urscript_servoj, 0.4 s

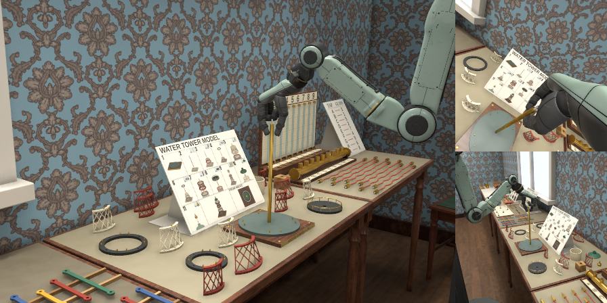R joints -33 2 126 -10 -92 13, 480 245 1086, 0 0 -100, 96 29 0, 5, tips 18 37 149, 25 71 151, 8 52 87, -13 49 78. Torso joints 828. Base. Camera -621 1232 1348, 78 -58 -22, -59 -80 1
servoj([-0.5823, 0.0361, 2.1955, -0.1697, -1.6070, 0.2245])
rq_move(243)
set_thumb([0.018, 0.037, 0.149])
set_index([0.025, 0.071, 0.151])
set_middle([0.008, 0.052, 0.087])
set_ring([-0.013, 0.049, 0.078])
set_torso([0.828])
set_base([0.000, 0.000, 0.0000])

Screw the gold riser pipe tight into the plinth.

rq_move(255)
set_thumb([0.012, 0.050, 0.148])
set_index([0.032, 0.058, 0.149])
set_ring([-0.013, 0.049, 0.077])
